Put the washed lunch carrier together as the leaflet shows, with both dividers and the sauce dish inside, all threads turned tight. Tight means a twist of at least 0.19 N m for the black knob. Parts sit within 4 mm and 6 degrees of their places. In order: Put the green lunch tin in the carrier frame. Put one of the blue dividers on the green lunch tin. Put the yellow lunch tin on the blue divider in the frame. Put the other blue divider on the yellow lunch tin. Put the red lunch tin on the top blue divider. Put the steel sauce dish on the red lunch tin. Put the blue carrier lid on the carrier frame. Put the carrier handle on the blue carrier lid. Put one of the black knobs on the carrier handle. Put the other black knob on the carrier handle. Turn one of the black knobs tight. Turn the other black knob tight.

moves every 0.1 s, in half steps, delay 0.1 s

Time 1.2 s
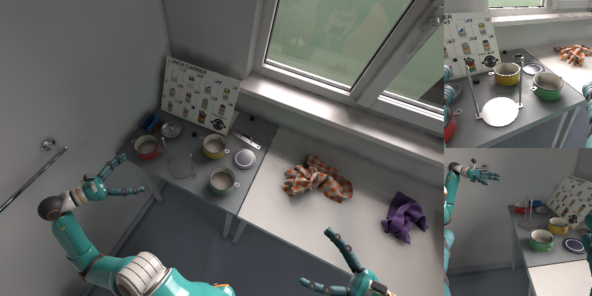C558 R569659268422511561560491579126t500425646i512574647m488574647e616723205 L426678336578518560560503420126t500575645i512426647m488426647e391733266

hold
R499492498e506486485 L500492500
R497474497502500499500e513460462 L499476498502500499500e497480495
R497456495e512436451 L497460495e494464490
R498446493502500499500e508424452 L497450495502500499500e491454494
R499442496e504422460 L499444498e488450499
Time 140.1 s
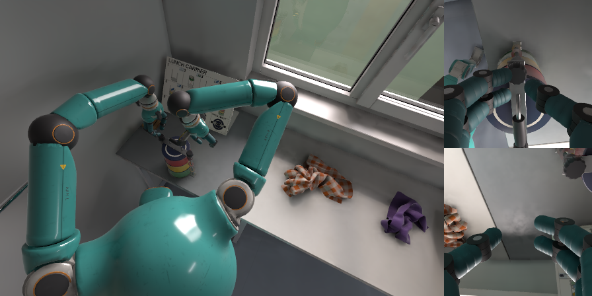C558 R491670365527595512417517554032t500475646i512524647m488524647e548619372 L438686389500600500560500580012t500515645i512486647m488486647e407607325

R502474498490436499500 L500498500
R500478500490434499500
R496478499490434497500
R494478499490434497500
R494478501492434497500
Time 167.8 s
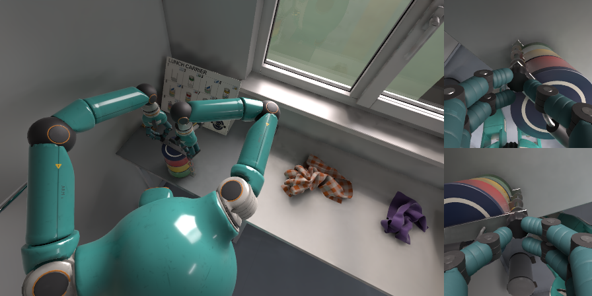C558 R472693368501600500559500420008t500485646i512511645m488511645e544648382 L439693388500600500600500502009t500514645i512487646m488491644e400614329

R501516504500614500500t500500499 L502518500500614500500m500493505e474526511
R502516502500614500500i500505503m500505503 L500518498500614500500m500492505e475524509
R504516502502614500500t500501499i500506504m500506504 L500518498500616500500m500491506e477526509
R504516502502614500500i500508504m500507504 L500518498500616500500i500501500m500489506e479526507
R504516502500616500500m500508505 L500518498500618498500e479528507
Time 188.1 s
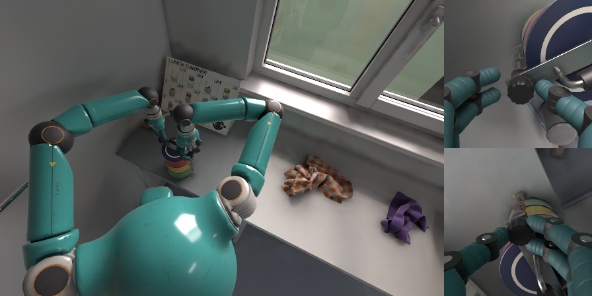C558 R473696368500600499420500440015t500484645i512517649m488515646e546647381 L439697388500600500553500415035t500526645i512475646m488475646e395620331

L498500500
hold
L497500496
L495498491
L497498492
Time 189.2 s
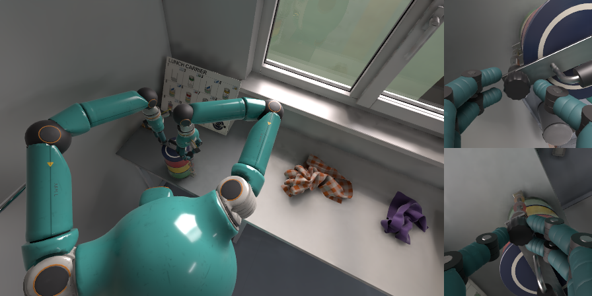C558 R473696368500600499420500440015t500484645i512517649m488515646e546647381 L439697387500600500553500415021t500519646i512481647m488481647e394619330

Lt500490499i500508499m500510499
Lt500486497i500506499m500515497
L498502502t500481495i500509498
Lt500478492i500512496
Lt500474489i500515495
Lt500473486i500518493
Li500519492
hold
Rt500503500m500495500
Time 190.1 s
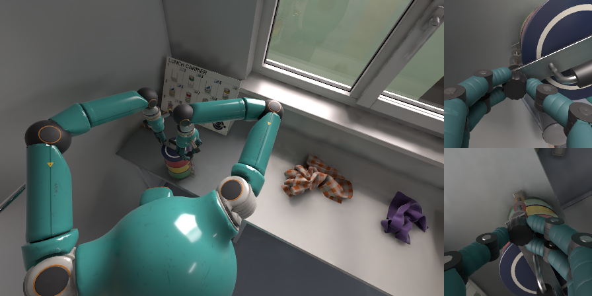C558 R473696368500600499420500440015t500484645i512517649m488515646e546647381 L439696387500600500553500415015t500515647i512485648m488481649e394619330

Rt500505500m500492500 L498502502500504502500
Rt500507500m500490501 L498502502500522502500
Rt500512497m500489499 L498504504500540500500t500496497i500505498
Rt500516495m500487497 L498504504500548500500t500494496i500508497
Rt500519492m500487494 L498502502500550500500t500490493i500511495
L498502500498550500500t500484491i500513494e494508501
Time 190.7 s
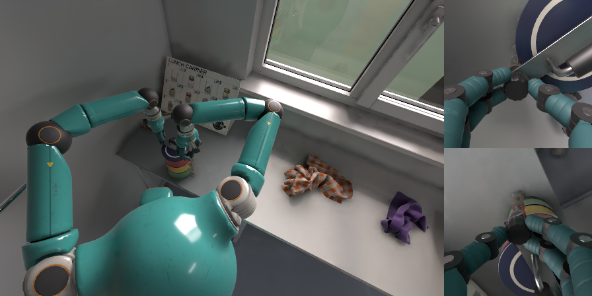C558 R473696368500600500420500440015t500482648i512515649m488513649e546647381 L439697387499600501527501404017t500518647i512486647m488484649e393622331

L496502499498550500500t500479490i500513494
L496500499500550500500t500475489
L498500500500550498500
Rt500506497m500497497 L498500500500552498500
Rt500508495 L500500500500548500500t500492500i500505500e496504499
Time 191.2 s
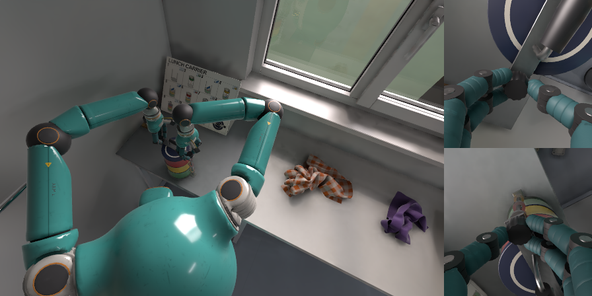C558 R473696368500600500420500440015t500483647i512516649m488513648e546647381 L438697387500600500482500402015t500516645i512485647m488484649e391624332

Rt500511493m500497497 L502500500500530500500t500490500i500510499
Rt500515492m500494496 Lt500487499i500513498
Rt500518491m500492495 Lt500482496i500515497
Rt500520491m500489495 Lt500479492
L504504499500504500500t500477488
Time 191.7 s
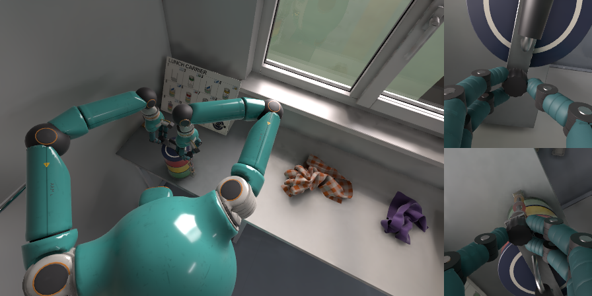C558 R473696368500600500420500440015t500483645i512516649m488514646e546647381 L438696387500600501465500406016t500516649i512483649m488485649e391624332

R500498500 L504504499500520500500
L504504499500536500500
Rt500504501m500494501 L504504499500544500500
Rt500506501m500492501 L504502497500544500500
Rt500509501m500491501 L507502495498528500500
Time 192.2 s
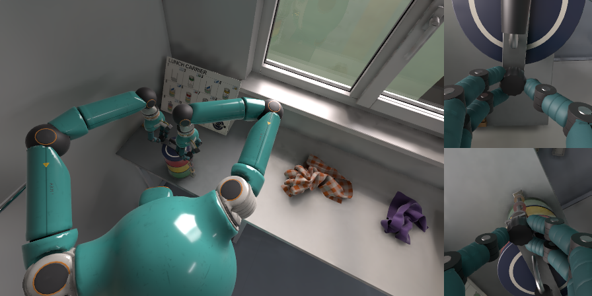C558 R473696368500600499420500440016t500482646i512517649m488514647e546647381 L437696387500600501443501418014t500513647i512479650m488485649e389626332

Rt500513498m500488498
Rt500517495m500487495
Rt500520491m500488494
L509502493498506500500
L509502495500522500500e504498501
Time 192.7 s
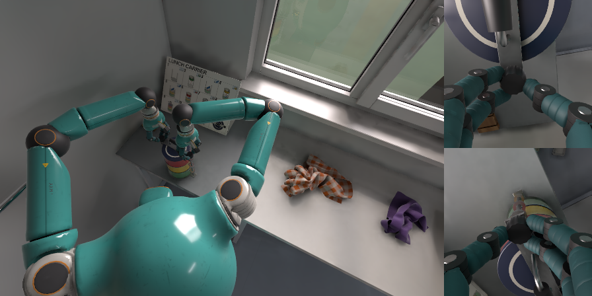C558 R473696368500600500420500440015t500483648i512517649m488513649e546647381 L437697387500600501436500423014t500513646i512479650m488486649e389627332

Rt500505496m500497497 L509502495500536500500e502500500
Rt500506494 L509502493498544500500e502506502
Rt500506493m500497496 L509502491498544500500
Rt500511492m500494496 L509502493498528500500
Rt500515492m500492496 L509502493498512500500
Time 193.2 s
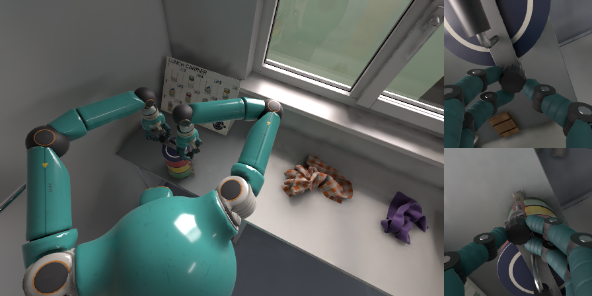C558 R473696368500600499420500440016t500481645i512515649m488513646e546647381 L437697387500600501416501446013t500512646i512477651m488489648e388628332

Rt500520493m500491497 Lt500500499
hold
Lt500499498
Ri500488496m500497501 Lt500493496i500516496m501502499
Rm500495501 Li500511497m501500499
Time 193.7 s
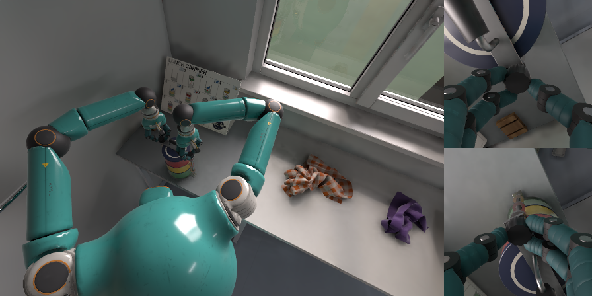C558 R473696368500600499420500440015t500482645i512516649m488513646e546647381 L437697387500600501415501448014t500518647i512482650m488493647e388628332

Rm500492501 Lt500497499i500503499m500499500
Rm500490499 L505500493500494500500t500500501i500499500m500499500
Rm500488496 L507500493498458500500t500502501i500497500m500498500
Rm500488494 L507500493498420500500t500503501i500496500m500496500e512484498
L509500495498402500500t500504500i500495500m500495500e517478496
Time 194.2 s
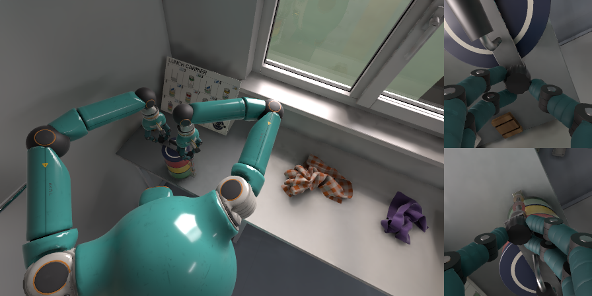C558 R473696368500600500420500440015t500482645i512516649m488513649e547647381 L437697387500600501427500431018t500520647i512480650m488491647e389626332

L508500497498396500500t500510498i500491497m500484499e517480496
L506500499498396500500t500510498i500494497m500482499e514484498
L502500500498404500500t500506498i500497497m500482498
L500502502500440500500t500499500i500500499m500494500
Lt500496500i500502499m500501500
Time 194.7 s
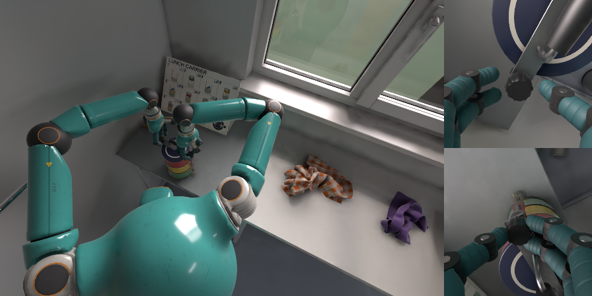C558 R473696368500600500420500440015t500482645i512516649m488513648e546647381 L439697387500600500508500400041t500531645i512473647m488471646e392623332

L498500500
L498500500500500500500t500498500m500503500
hold
L500500500
L501500496
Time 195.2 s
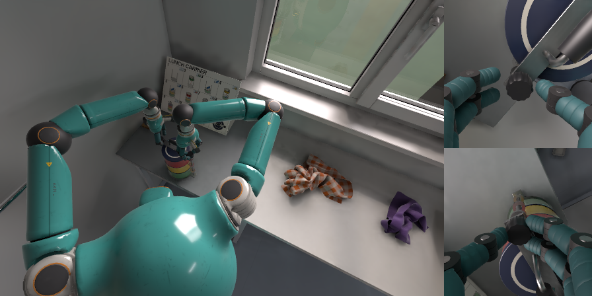C558 R473696368500600500420500440015t500482645i512516649m488513648e546647381 L439697387499600500512500401035t500527646i512475647m488474646e392622331

L501500494498500498500
hold
hold
hold
Lt500486500i500511500m500510501
hold
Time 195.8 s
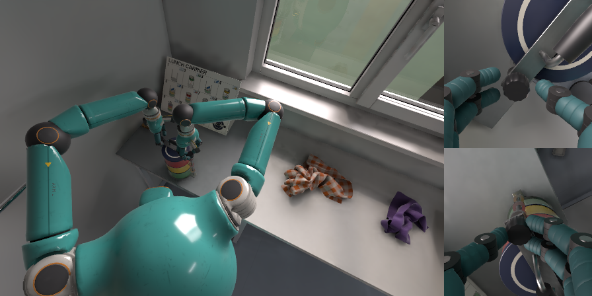C558 R473696368500600500420500440015t500482645i512516649m488513648e546647381 L439697386500600500512500401031t500524646i512476647m488476646e392622331

Li500512500m500511501
Lt500491499m500509499
Lt500487497i500508499m500514497
Lt500483496i500512498m500515497
Lt500479493i500515497
Lt500476489i500516495
Lt500474487i500519492
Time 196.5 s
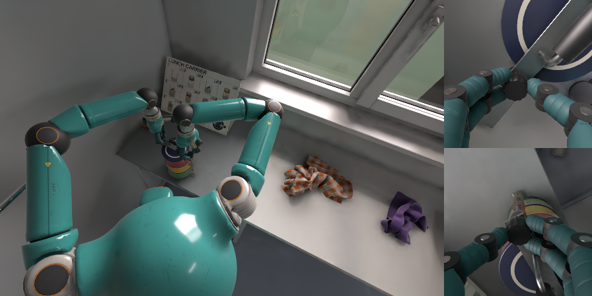C558 R473696368500600500420500440015t500482645i512516649m488513648e546647381 L439696386500600500512500401015t500516648i512486649m488482650e392622331

Li500517492
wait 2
Rt500509500i500493496m500497498
Rt500513500i500492496m500496496
Rt500514500m500495496
Rt500518496i500491496m500492495
Rt500520493i500491496m500487494
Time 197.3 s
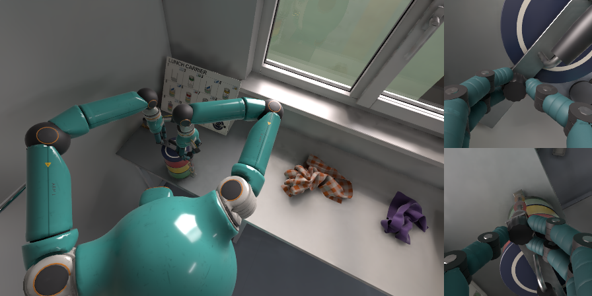C558 R473696368500600500420500440016t500485649i512519649m488516647e546647381 L439697386500600500512500401014t500515647i512487648m488481650e392622331

Rt500521489m500482493
hold
hold
Rt500500497
Rt500501495
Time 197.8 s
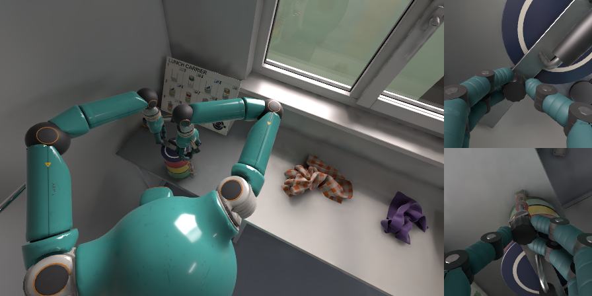C558 R473696368500600500420500440015t500486647i512520648m488516647e546647381 L439697386500600500512500401014t500515647i512487648m488481650e392622331

Rt500502494i500490496
Rt500509493i499495497m501486494 Lt500495497i500503498
Rt500516493i498497498m502489495 Lt500493495i500504497
R502496500500502500500t500519494i498498499m502490496 L500502500500502500500t500491493i500505496
R502496500500516500500 L500502498500520500500t500486491i500507495
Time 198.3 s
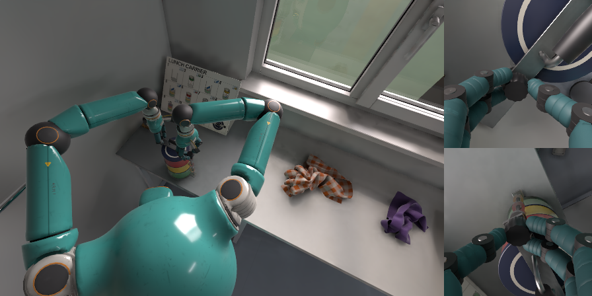C558 R473697368500600500420500440016t500482644i512517646m488513646e546647381 L439697386500600500512500401016t500518646i512487647m488483649e392622331

R500496498500532500500 L500500498500540500500t500481490i500509495e498502500
R500498498500540500500i500495498m500487495 L500498498500548500500t500477489i500511496
R500498500500542500500i500493497m500485494 L500498498500550500500
R502498502500542498500t500514494m500483494 L498498498500550500500i500502502
R501498504500540498500 L500498498500546500500t500480490i500505501m500517495
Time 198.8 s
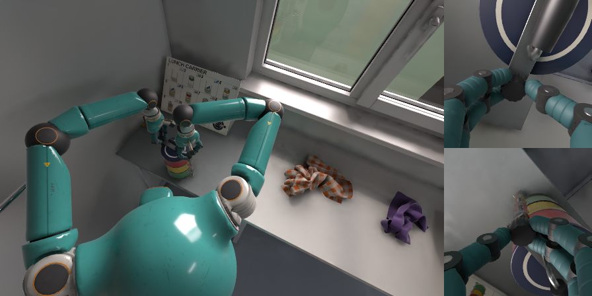C558 R473696367500600499405499470017t500485645i512520647m488517648e546646381 L438697386499600501470501405015t500514644i512484647m488480650e390624332

R501498504500526500500 L502500498498530498500i500510500
Lt500483491i500515497m500519494
hold
Lt500483492m500518494
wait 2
R502498500
hold
R502496500
hold
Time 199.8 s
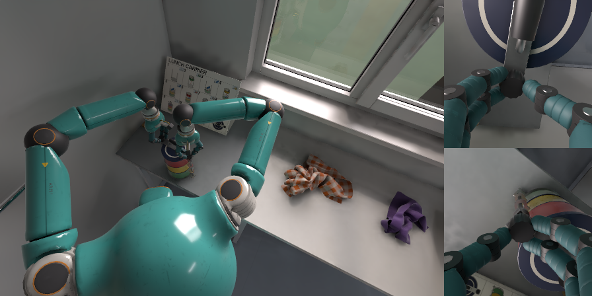C558 R473696368499600499402499481014t500485645i512521647m488512647e547646381 L438696386501600501458501409015t500513644i512482650m488481650e389625332

hold
R502498500t500510496i500493498m500490496 Lt500487494i500511497m500513496
Rt500503499i500498500m500497499 Lt500495498i500504499m500505499
Rt500499500i500501500m500501500 Lt500501500i500499500m500499500
Rt500498500i500502500m500502500 Lt500502500i500498500m500498500
Rt500497500i500503500m500503500 Lt500503500i500497500m500497500
Rt500496500i500504500m500504500 Lt500504500i500496499m500496499
Rt500492500i500507499m500512499 Lt500512501i500489498m500490497
Rt500492500i500505499m500513499 Lt500510500i500493497m500493495
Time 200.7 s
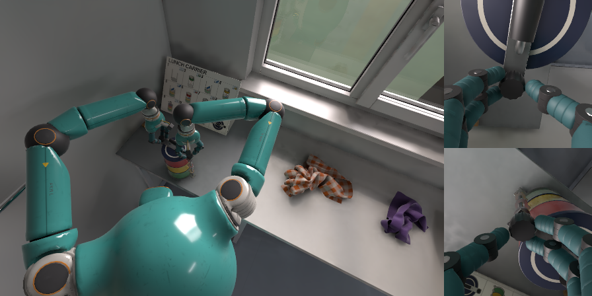C558 R473696368500600499402499481023t500481645i512526648m488517647e547646380 L438697386500600500458500409024t500518644i512478650m488476650e390625332

Ri500500499m500510499 Lt500506501i500497498m500497496
Ri500497500m500503500 Li500502498m500502498
R500500500500494500500i500496500m500499500 L500500502500494500500m500503500
R500498500502458498500e498496500 L500500502500464500500m500503500e508488497
R500498500502418498500 L502500500500430500500i500501500
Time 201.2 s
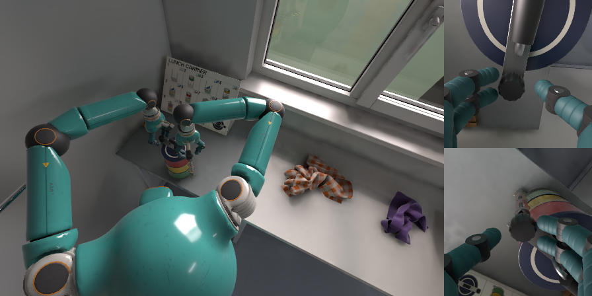C558 R473696368500600500403500475035t500474645i512526647m488526646e547646380 L439697386500600500463500407035t500526646i512474646m488473646e390624332

R498498500500400500500 L502498500500414500500t500501500
R498502500500398500500 L502502500498412500500e514486498
R498500502500398500500 L502500502498412500500
R498500500500398500500 L502500502500420500500
R498502498500398500500 L500502500500450500500
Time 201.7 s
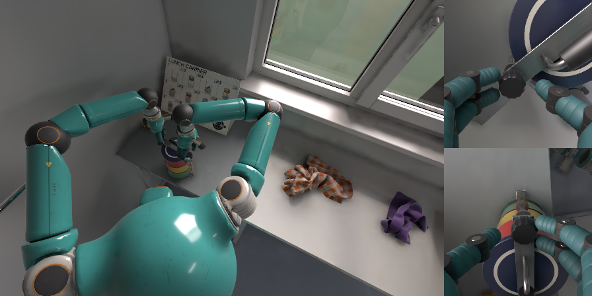C558 R473696368500600501453501411034t500474645i512525647m488526646e546648381 L439696386500600500533500406035t500526646i512475647m488474646e393621331

R498500498500398502500 L500500500
R498500500500398500500
R498500500500404500500e498504502
R498500498500440500500
R500500500500480500500
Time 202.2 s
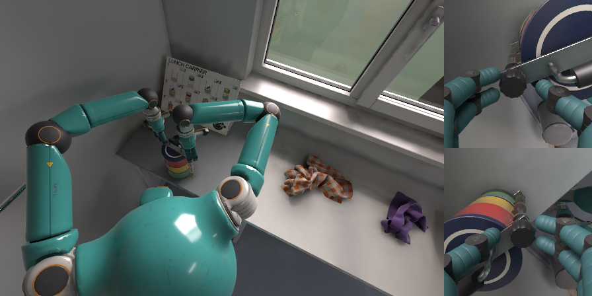C558 R472696368499600500550500413034t500474645i512525647m488526646e545651382 L439697386500600500553500415035t500526646i512475647m488474646e394620331

R500500500
hold
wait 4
R500502500
hold
hold
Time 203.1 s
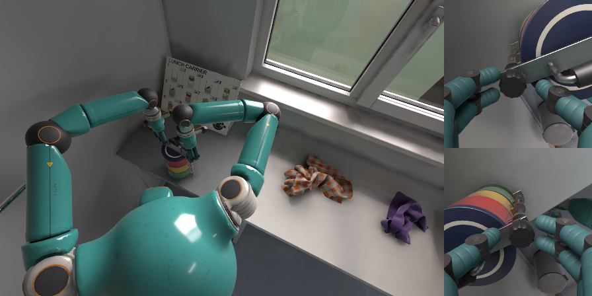C558 R472696368499600500553501415034t500474645i512525647m488526646e545651382 L439697386500600500553500415035t500526646i512475647m488474646e394620331

hold
R497500494 L501500504
R495500489 L501500510498498502500
R497500494500498498500
L500500502500500500500
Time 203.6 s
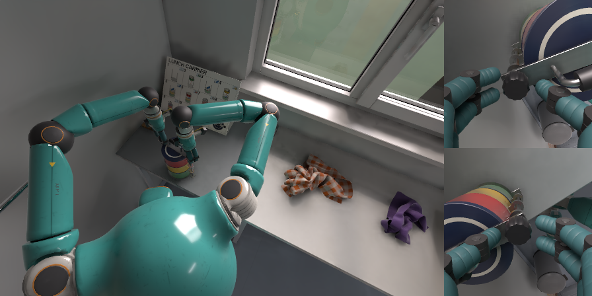C558 R472696366500600500553500415034t500474645i512525647m488526646e544651382 L439697388499600499554500416035t500526646i512475647m488474646e395621331

hold
hold
Lt500486500i500511501m500510501
hold
Li500512500m500511501
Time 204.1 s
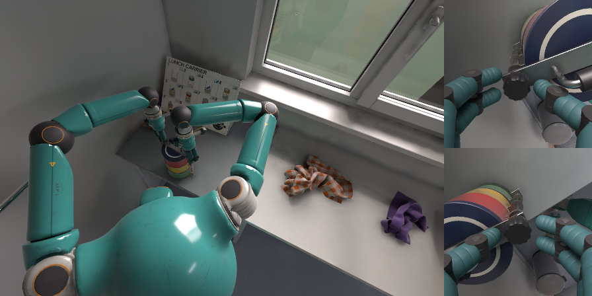C558 R472696366500600500554500416034t500474645i512525647m488526646e544651382 L439697388500600500553500415021t500519646i512481648m488480647e395621331

Lt500490499i500508499m500509500
Lt500486497i500509498m500514498
Lt500481494i500510497m500515496
Lt500477491m500514496
Lt500474488i500509498
Lt500472486
Lt500472485i500509497
hold
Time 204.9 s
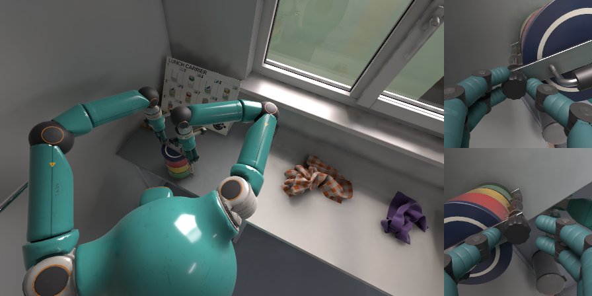C558 R472696366500600500553500416034t500474645i512525647m488526646e544651382 L440696387500600500553500415016t500515647i512483649m488481649e395621331

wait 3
Rt500513500i500488500m500489501
hold
Ri500488500m500489500
R500500500498500500500t500514499m500492500
Rt500517497i500490498m500494499
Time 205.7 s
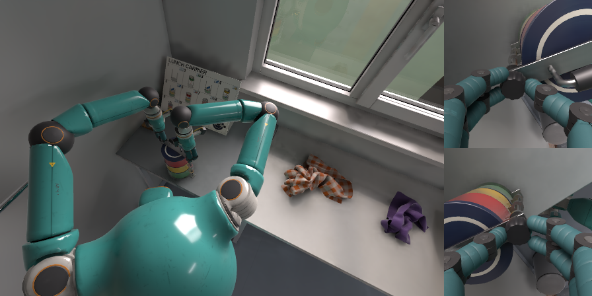C558 R471696366500600501553500415019t500481646i512517647m488516647e543651382 L440696387500600500553500415016t500514647i512483649m488481649e395621331

Rt500519496i500486497m500491499
Rt500523492i500484496m500487497
Rt500526488i500484495m500484495
Rt500527486m500481492
Rt500526486m500482492
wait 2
R504502499500520500500 L498500504500520500500e500500500
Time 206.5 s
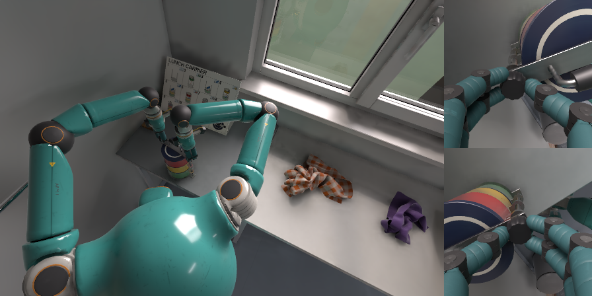C558 R471696367500600500553500415015t500483648i512516649m488514648e543651382 L440696387500600500553500415016t500514647i512483649m488481649e395621331

R504502499500542500500 L498500504500540498500
R504502499498550500500 L498500504500548498500
R504502499500550500500t500506497m500496498 L496500501500548500500
R504502501500550500500t500510495m500492496 L496500499500550500500e494506501
R504502501500550500500t500514493m500490495 L496502499500550500500t500500499
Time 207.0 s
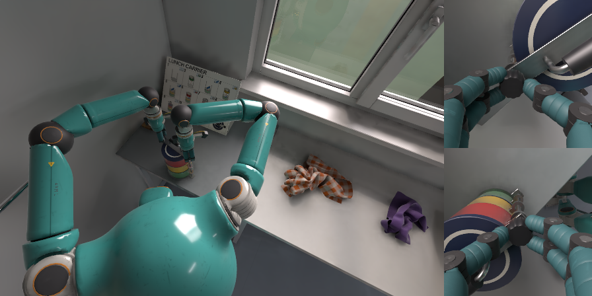C558 R472696366499600500519500402017t500482648i512514648m488516649e545650382 L439696388500600500519500402015t500512646i512479649m488481649e393622332

R502502502500552500500t500520490m500487494 L498502500500550500500i500516495
R500500502500546500500t500523488i500490497 L500502500500546500500t500501499m500514496
R498500502502528500500t500526487i500492497m500485495 L505502495498530498500t500496498m500509497
L507500493t500492498m501504499
Lt500488497m501502499
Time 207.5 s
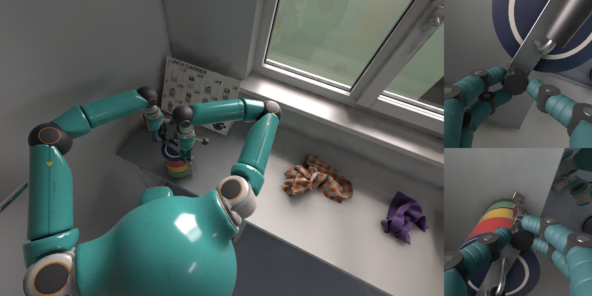C558 R473696366500600500483500401013t500487645i512512648m488521648e545649381 L438697389500600501483501401016t500517646i512480649m488487648e391625332

hold
hold
Lt500496498
R496500501500506500500 L503500494498504500500t500495497m500505498
R496500501500522500500 L503500494498522500500t500494496
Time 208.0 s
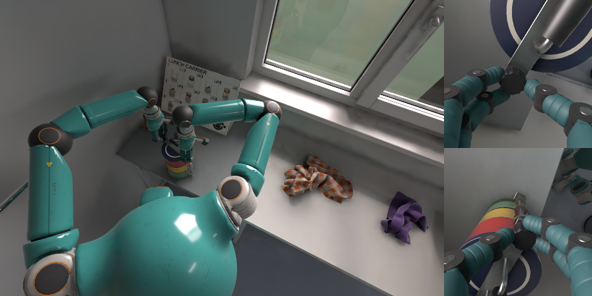C558 R473696366500600499483499401013t500488644i512513648m488522648e545649381 L439696388500600501483501402016t500515646i512479649m488485649e392625332

R498500502502538500500 L503500494500538500500t500491495e500502502
R498500502502530500500 L503500494500528500500t500490495
Rt500497503 L503500492498512500500t500489496i501517495m499503499
Rt500495504
Rt500493505 L505500495
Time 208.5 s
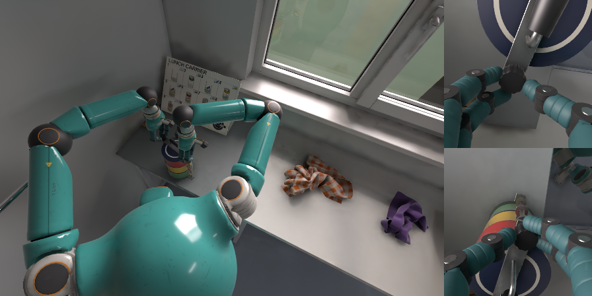C558 R473696366500600499465499406014t500488646i512512648m488524649e546649381 L438697388500600501465501406014t500512645i512477650m488486648e391625332

Rt500497502i500495498
R495500507t500503499i499500500
Rt500509495i499503501m500484495 Lt500501501
Rt500505498i500502501m500488497 Li500514496m500503499
Rt500501500i500501500m500496499 Li500505499m500501500
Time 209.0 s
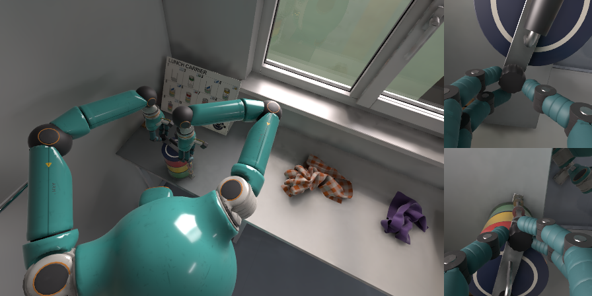C558 R473696365500600499465499406014t500483648i512508647m488520648e545649381 L438696389500600501465501406015t500514646i512477650m488486648e391625332

R493500507502498502500t500498502i500500499m500501500 L507502493498498500500t500499499i500499500m500499500
R489500505502486502500t500496501i500501500m500501500 L510502497498484500500t500500499i500497500m500497500
R487500504502470502500t500495500i500503499m500502499 L516500502498470500500t500502499i500497500m500496500
R487500504502462500500t500494499i500503499m500503499 L516500502498464498500t500504499i500496499m500495499
R492500503502464500500t500491498i500513499m500509498 L510502499498464498500t500511500i500493498m500489498
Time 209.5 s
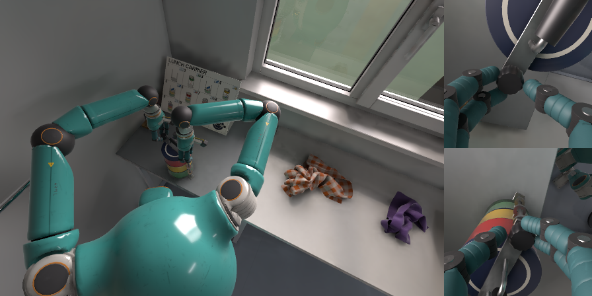C558 R472696366500600499479499402022t500479649i512512647m488523648e545649382 L439696389500600500480500402021t500515645i512473650m488481649e393625333

R494498501502478502500t500493498i500516500m500510499 L508500499500478500500t500510500i500498497m500490497
R496498501500490502500t500497498i500516500m500505499 Li500502498
Rm500499500 L502500498i500504499
R500502500500500500500t500502499i500501500m500494500 Lt500502500i500504499m500501500
Ri500497500 Lm500503501
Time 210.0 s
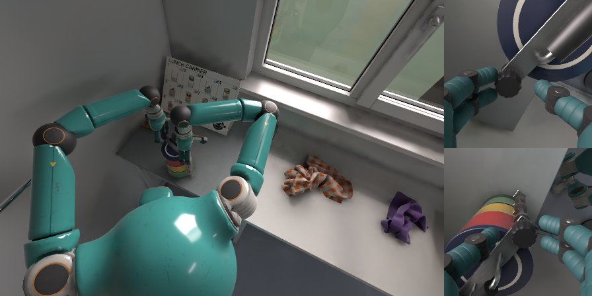C558 R471696366499600500493500400040t500473646i512530646m488530647e543650382 L440697389500600500493500400036t500525645i512473647m488471646e394625333

Ri500496500 Li500502500
R500500498500502500500i500497500 L500500502
R495500495500514498500 L503500506500512500500m500502500e510502503
R489498493500526498500 L509502511500526500500
R493498493500530498500 L507500509500530500500
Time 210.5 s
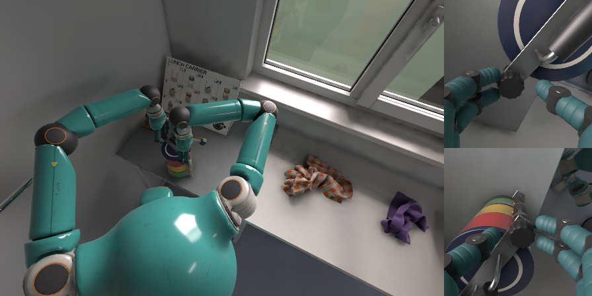C558 R470696365500600500483500402035t500474646i512525646m488526647e542650383 L441697390500600500483500401035t500526645i512475647m488475647e396626333

R499500496500528500500e498490500 L501500504500528500500
R500502498500518500500 L500500502500518500500
R500500500
hold
hold
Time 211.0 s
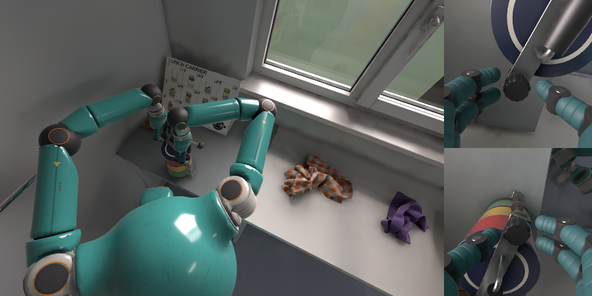C558 R469696365500600500469500405035t500474646i512525646m488526647e541648383 L441697391500600500470500405034t500526645i512475647m488475647e396627334

Lt500492501i500509500m500509500
Lt500486501i500511501m500511501
Li500511500m500511500
Lt500491499i500510499m500510499
Lt500486497m500514498
Lt500482494i500511497
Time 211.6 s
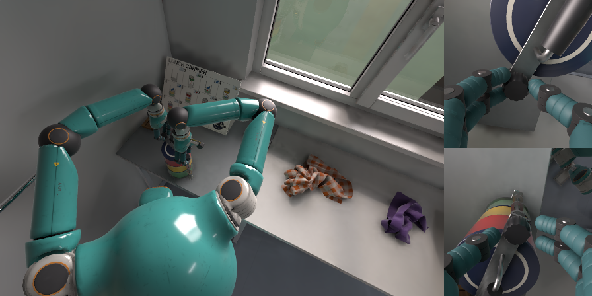C558 R469696365500600500469500405035t500474646i512525646m488526647e541648383 L441696391500600500470500405018t500518647i512485648m488482648e396627334

Lt500477491i500515496m500514497
Lt500473488i500515496
Lt500472485i500516495
Lt500472485i500517493
hold
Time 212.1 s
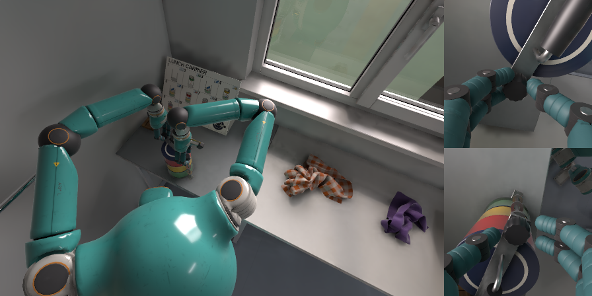C558 R469696365500600500470500405035t500474646i512525646m488526647e541648383 L441696391500600500470500405014t500516647i512488648m488481650e396627334

hold
Rt500514500i500490502m500489501
Lt500496498i500503498
Ri500489501m500488500 Lt500494497i500504496
Rt500513498i500490499m500490499 Lt500491495
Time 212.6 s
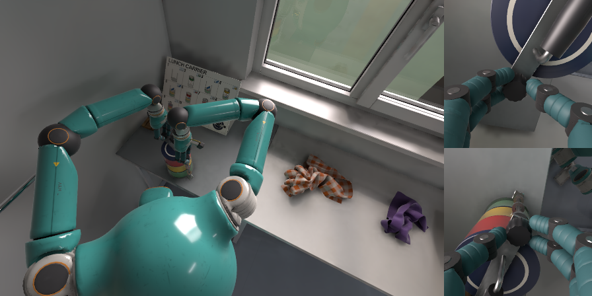C558 R469696365500600500469500405019t500482647i512517648m488518648e541648383 L441696391500600500470500405016t500518647i512488647m488482650e396627334

Rt500517495i500490497m500484496 L498502500498502500500t500485493i500506495
Rt500521492i500487496 Lt500480491i500508496
Rt500525489i500488496 Lt500476489i500510496
Rt500528486m500486496
Rt500529485 L500500500
hold
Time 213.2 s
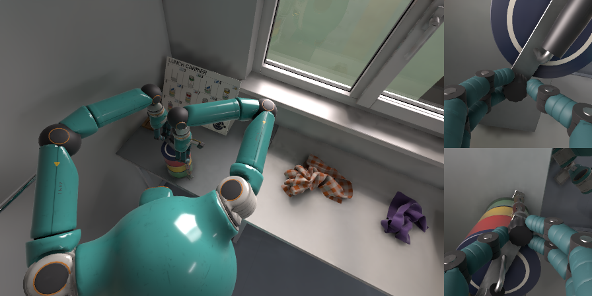C558 R469696365500600500469500405016t500484647i512516649m488518649e541648383 L441697391500600500469500405014t500516646i512488646m488482650e396627334

hold
R500500498500516500500 L500500500500516500500
R500500498500532500500 L500500500500532500500
R500500500500538498500 L500500500500538500500t500493499i500504501e498502500
R500500500500538498500 L500500500500538500500t500490498i500507500
R500502502502538500500 L500502498498540500500t500487497i500511499
